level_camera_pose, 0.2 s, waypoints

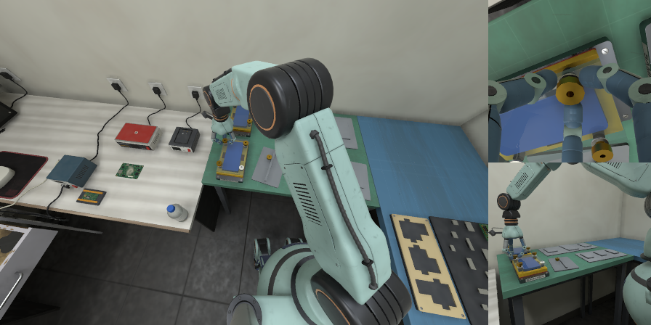R -90 615 463, 0 100 0, 88 0 48, 25, tips 0 -21 147, 20 7 146, -16 13 146. Base. Camera 1503, 0 87 49, 100 0 0
R478654366500600500588500548025t500500500i500500500m500500500 B500500500

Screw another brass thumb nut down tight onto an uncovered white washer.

R478654366500600500571500571026t500502500i497503500m499496500
